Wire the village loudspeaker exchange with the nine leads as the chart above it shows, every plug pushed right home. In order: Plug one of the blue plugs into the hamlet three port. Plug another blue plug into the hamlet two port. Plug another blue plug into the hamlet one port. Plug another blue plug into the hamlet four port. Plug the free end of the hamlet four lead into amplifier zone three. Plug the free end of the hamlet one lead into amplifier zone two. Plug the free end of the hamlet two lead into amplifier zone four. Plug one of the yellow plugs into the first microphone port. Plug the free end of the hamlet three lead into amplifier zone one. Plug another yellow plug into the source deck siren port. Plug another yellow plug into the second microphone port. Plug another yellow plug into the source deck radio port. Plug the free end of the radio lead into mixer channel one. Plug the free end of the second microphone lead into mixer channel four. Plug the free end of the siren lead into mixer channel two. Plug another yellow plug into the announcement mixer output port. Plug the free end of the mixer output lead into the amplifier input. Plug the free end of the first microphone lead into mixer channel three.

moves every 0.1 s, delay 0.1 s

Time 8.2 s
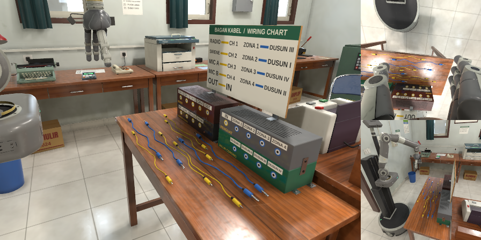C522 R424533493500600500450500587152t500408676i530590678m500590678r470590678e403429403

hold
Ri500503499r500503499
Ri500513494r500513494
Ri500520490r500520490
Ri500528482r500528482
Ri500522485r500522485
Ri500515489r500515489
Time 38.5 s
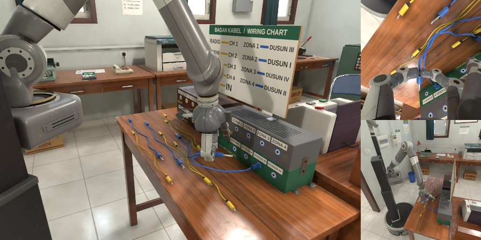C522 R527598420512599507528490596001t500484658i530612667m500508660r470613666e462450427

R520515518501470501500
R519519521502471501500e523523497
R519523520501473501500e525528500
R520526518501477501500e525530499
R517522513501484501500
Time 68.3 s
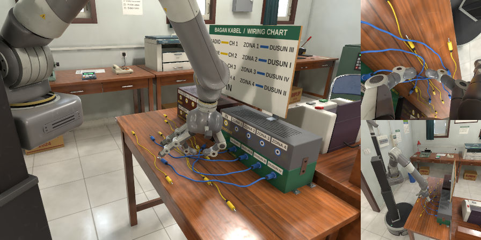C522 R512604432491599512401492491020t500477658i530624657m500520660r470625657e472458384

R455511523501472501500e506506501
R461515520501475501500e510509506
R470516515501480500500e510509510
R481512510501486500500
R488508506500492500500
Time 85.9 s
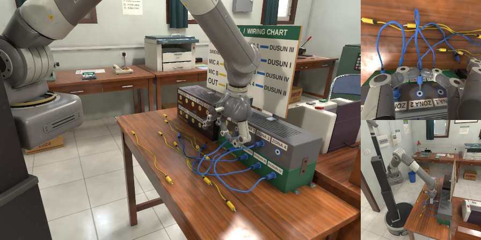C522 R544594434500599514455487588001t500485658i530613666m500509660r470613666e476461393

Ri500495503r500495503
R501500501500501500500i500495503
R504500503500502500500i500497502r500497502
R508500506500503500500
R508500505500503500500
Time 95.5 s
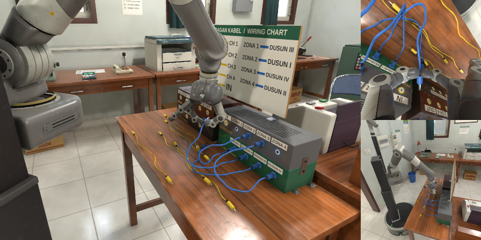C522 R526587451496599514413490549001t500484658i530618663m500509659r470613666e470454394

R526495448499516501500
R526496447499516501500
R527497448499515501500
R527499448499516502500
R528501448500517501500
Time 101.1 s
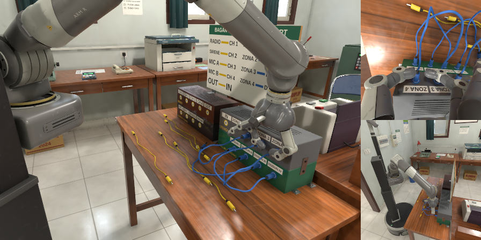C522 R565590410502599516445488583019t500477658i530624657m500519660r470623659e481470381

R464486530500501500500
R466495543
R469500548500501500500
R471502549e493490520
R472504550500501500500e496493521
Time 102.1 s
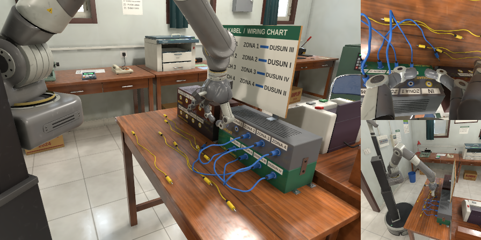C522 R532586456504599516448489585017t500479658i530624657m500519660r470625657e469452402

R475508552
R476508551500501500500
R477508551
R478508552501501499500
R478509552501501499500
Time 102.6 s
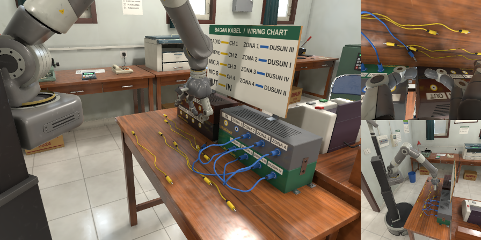C522 R518591488505599515450489586017t500479658i530624657m500519660r470625657e468455425

R477509552500501499500
R478509552500501499500
R478509552
R479509551501501499500
R480509552
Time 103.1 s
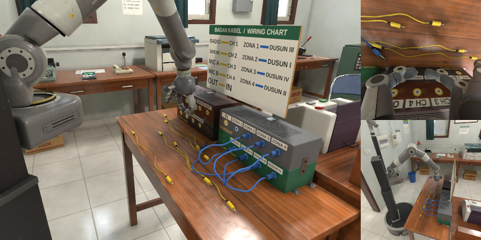C522 R506596517506599515452489587017t500479658i530624657m500519660r470625657e464462445

R480508553500501499500
R480508553
R480509553501501499500
R481511552
R481513552501501500500
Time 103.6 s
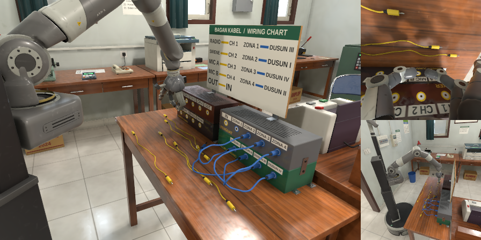C522 R496601543507599515454490588017t500479658i530624657m500519660r470625657e460471462

R483516548
R486519542501501499500
R490518532
R494514521501501499500
R498508511
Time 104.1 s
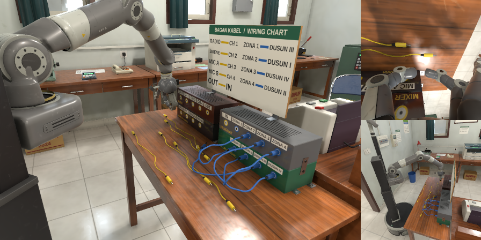C522 R487610569507599515456490589017t500479658i530624657m500519660r470625657e453492480

R499503505
hold
hold
hold
R503510502t500505500m500495500
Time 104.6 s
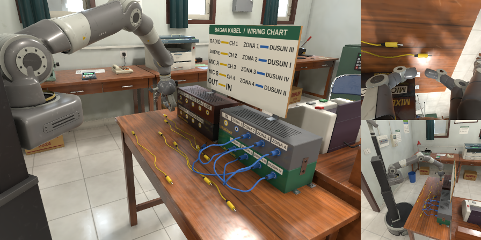C522 R487612571508598515456490589017t500479658i530624657m500519660r470625657e452493480

R505520504
R505521503m500495500
R503514502t500504500m500495500
R500511500t500503500m500495500
R500512500t500504500m500495500
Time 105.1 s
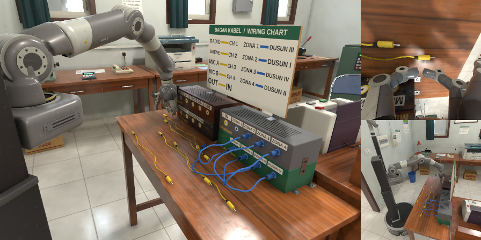C522 R489620572508598515456490589005t500484658i530624657m500513660r470625657e453502483

R500508501t500504500m500495500
R499504500t500504500
R495502497t500504500
R490501494t500501499m500498499
R484500492t500502498i500496503m500494497r500496504
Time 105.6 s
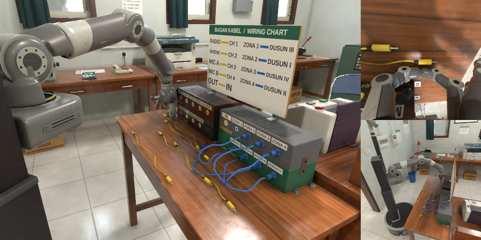C522 R488623572508598516456490589000t500488658i530624657m500508661r470625657e453503483

R480500490t500503498i500493506m500493497r500493506
R479497490t500501499i500492506m500496498r500493506
R482492491t500504498i500493505m500493496r500493505
R491484495t500506496i500492506m500489493r500492506
R499479499t500507496i500492505m500488493r500492506
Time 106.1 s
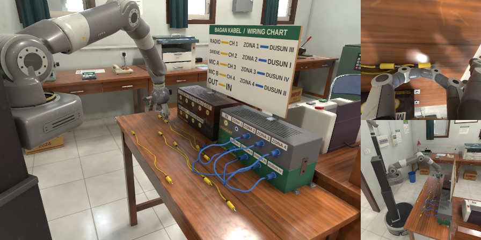C522 R477621567508598516456489589000t500488658i530615664m500507660r470616664e449491481

R502479501t500508495i500492505m500487492r500492505
R501483500i500492505m500487492r500492505
R500490500i500493504m500487492r500492505
R500495500i500493504r500492505
Rt500504497i500491504m500492495r500492505
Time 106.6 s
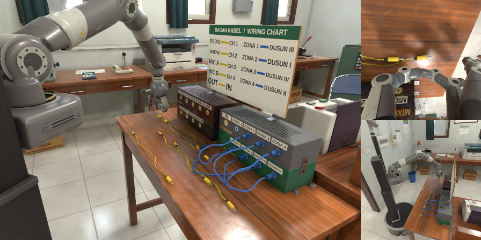C522 R478612567508598516456489589000t500489657i530604671m500506659r470605672e449486480

Rt500500499i500491504m500498499r500491504
Rt500499500i500495503m500499499r500498501
Ri500504499m500500499r500504498
R497500499500498500500i500508497r500508496
R480500489500488500500t500498500i500512494m500502500r500511493
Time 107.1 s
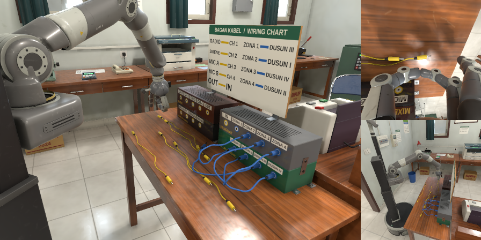C522 R478612567508598516456489589000t500487657i530599674m500507660r470600674e449486479

R463500479500477500500t500494500i500516490m500508500r500517488
R462499478500473500500t500491501i500519487m500512501r500519486
R469499482499472500500t500492500i500515488r500515489
R482501488499471500500t500495500i500511491r500509493
R491501494499472500500t500498500m500502500
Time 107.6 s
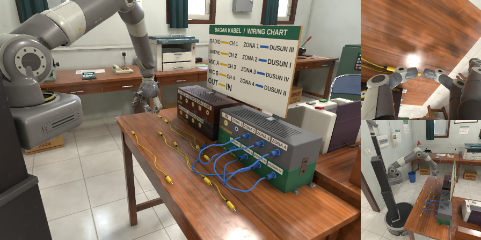C522 R462612558502598517425490565014t500480658i530619661m500517660r470620660e450477474

R501501498499472500500r500502498
R509500502500472500500
R515500505500472500500t500501500m500499499
R518500507500472500500m500499500
R521501509500472500500
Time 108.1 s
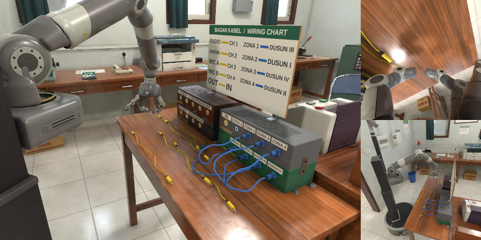C522 R464612558493599515401491510017t500478658i530625656m500519660r470624657e462485469

R522501509500472499500
R520500508500472499500
R516500507500472500500
R513501505500475499500
R509501503501480499500
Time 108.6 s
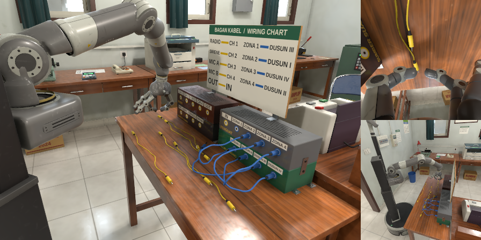C522 R474612562487599509410492458016t500479658i530625656m500518660r470625657e467498471

R505500502501486500500
R503500501500491500500
R502499501500495499500
hold
hold
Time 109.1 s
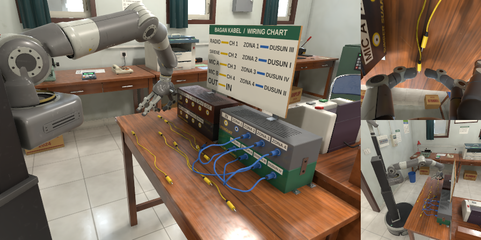C522 R477612563486599507420493440016t500479658i530625656m500518660r470625657e467500471

hold
R500511501500499500500
R500521501
R499523501
R499517501
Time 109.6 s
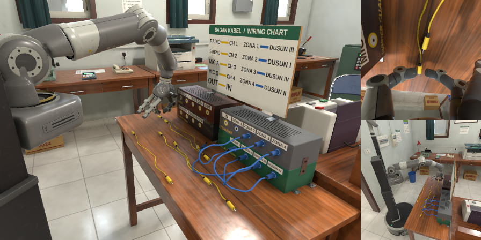C522 R477617563486599507421493439016t500479658i530625656m500518660r470625657e467504473

R500512500
R501509500
hold
R500502499
hold
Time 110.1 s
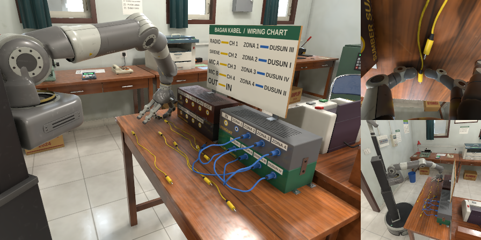C522 R477623563486599507421493439016t500479657i530625656m500518660r470625657e466508474

hold
Rt500503501m500495500
Rt500504501
Rm500495500
Rt500504500m500495500
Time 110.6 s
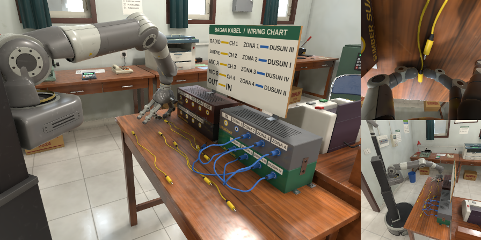C522 R477623563486599507421493439009t500482658i530625656m500514660r470625657e467508474

Rt500504500m500495500
Rt500504500m500495500
Rt500504500m500495500
Rt500500499i500499501m500497498r500499501
Rt500503497i500494505m500492494r500495504
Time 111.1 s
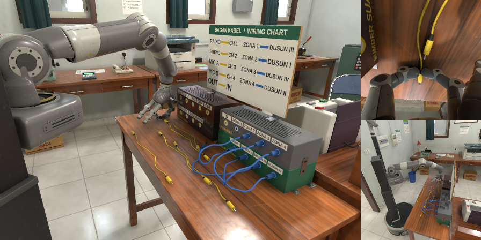C522 R477623563486599507421493439002t500485658i530625656m500510661r470625657e467508474

Rt500507495i500493506m500487491r500493506
R500500500t500507496i500493506m500488493r500492506
R499495500t500504498i500492506m500493496r500492506
R499490499t500502498i500492506m500495497r500492506
R499487498500501500500i500492506r500492505e504492495
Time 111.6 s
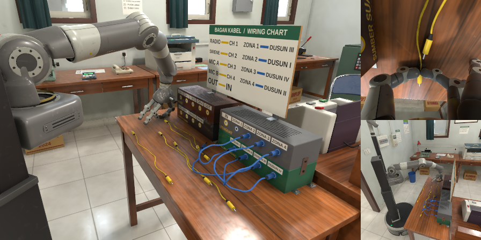C522 R476622563486599507421493439001t500485657i530614665m500509660r470614665e467506473

R497483496500503500500i500492505r500492505
R492469489500507500500t500503499i500492505r500492505
R487454480499512500500i500492505r500492505
R484448474498515500500i500492505r500492504
R482449472498517501500t500504498i500493504m500493496r500492504
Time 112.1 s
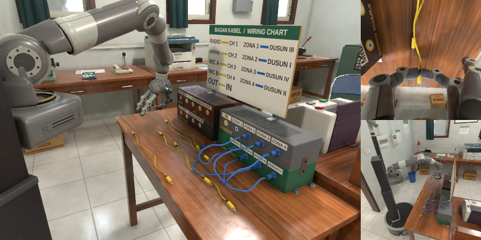C522 R471602555488599509411494454001t500484657i530603673m500509660r470602672e468485464

R480450473498518501500t500505497i500496502m500492495r500493504
R480449473498518501500t500506497m500490494r500495503
R480449475498518501500t500507496i500499500m500489493
R479449477497518501500t500508496i500498501m500488493
R478448480497518502500
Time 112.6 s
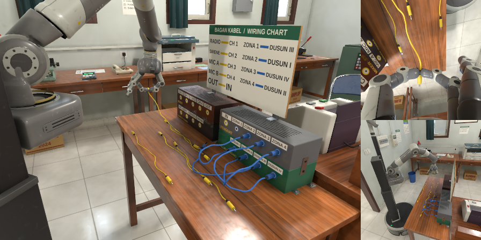C522 R461578542491599511402493484001t500485657i530598675m500509660r470595676e460462451

R476448484498518502500t500509496i500497501m500487493
R474451491497521501500i500498500m500487493
R476460501497523502500
R491492515498524502500t500508496i500499500m500486492
R509526523498524502500
